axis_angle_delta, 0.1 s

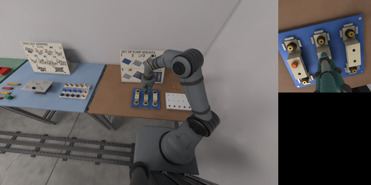R 462 150 921, 1 1 -100, 50 -87 0, 14. Base. Head 5 56. Camera 11 175 1586, 56 5 -83, 9 -100 0

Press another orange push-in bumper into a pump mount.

position: -0.1 0.0 -0.4; gripper: 0.0
base: 0.0 0.0 0.0
